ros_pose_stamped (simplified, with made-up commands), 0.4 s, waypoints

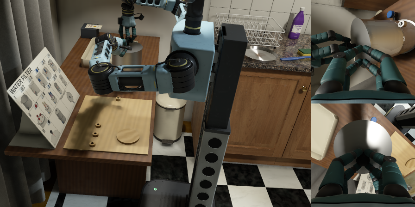R 376 -344 1071, 0 0 -100, -65 76 0, 3, tips 20 -9 130, 19 10 130, -19 11 131, -19 -11 130. L 388 -272 1053, -14 -87 -47, 8 46 -88, 0, tips 19 5 130, 19 -6 131, -19 -6 132, -19 4 131. Base. Camera 55 1160 1681, 8 -84 -54, -99 -14 7
right_pose: {position: {x: 0.3761, y: -0.3436, z: 1.0706}, orientation: {x: 0.346, y: -0.938, z: -0.002, w: 0.000}}
right_gripper: {position: 0.0028}
right_thumb: {thumb_x: 0.0196, thumb_y: -0.0088, thumb_z: 0.1299}
right_index: {index_x: 0.0186, index_y: 0.0102, index_z: 0.1303}
right_middle: {middle_x: -0.0186, middle_y: 0.0110, middle_z: 0.1305}
right_ring: {ring_x: -0.0186, ring_y: -0.0115, ring_z: 0.1300}
left_pose: {position: {x: 0.3877, y: -0.2725, z: 1.0526}, orientation: {x: -0.068, y: -0.854, z: 0.513, w: 0.040}}
left_gripper: {position: 0.0000}
left_thumb: {thumb_x: 0.0189, thumb_y: 0.0045, thumb_z: 0.1301}
left_index: {index_x: 0.0186, index_y: -0.0062, index_z: 0.1312}
left_middle: {middle_x: -0.0186, middle_y: -0.0063, middle_z: 0.1319}
left_ring: {ring_x: -0.0186, ring_y: 0.0043, ring_z: 0.1309}
base: {forward: 0.0000, left: 0.0000, turn_left: 0.000}

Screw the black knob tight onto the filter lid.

right_pose: {position: {x: 0.3765, y: -0.3442, z: 1.0709}, orientation: {x: -0.164, y: -0.987, z: 0.001, w: 0.002}}
right_gripper: {position: 0.0000}
right_thumb: {thumb_x: 0.0191, thumb_y: -0.0026, thumb_z: 0.1275}
right_index: {index_x: 0.0186, index_y: -0.0012, index_z: 0.1255}
right_middle: {middle_x: -0.0186, middle_y: 0.0001, middle_z: 0.1261}
right_ring: {ring_x: -0.0186, ring_y: -0.0017, ring_z: 0.1259}
left_pose: {position: {x: 0.3876, y: -0.2724, z: 1.0501}, orientation: {x: -0.068, y: -0.855, z: 0.512, w: 0.041}}
left_thumb: {thumb_x: 0.0189, thumb_y: -0.0028, thumb_z: 0.1265}
left_index: {index_x: 0.0186, index_y: 0.0074, index_z: 0.1240}
left_middle: {middle_x: -0.0186, middle_y: 0.0097, middle_z: 0.1237}
left_ring: {ring_x: -0.0186, ring_y: -0.0088, ring_z: 0.1242}
base: {forward: -0.0002, left: -0.0001, turn_left: 0.000}
